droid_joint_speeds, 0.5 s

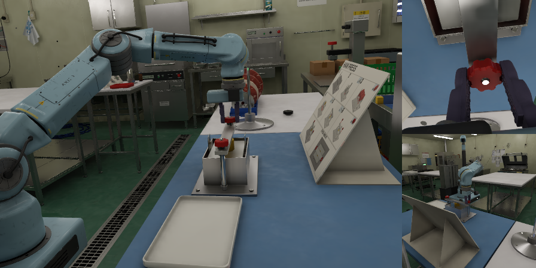R joints 22 56 -60 66 18 97 70, 482 -467 135, 0 0 -100, -8 100 0, 31. Torso joints 483. Camera -492 -551 364, 95 19 -27, 17 -98 -8

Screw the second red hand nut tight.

[0.00, 0.00, 0.00, 0.00, 0.00, 0.00, 0.00, 0.39, 0.000]
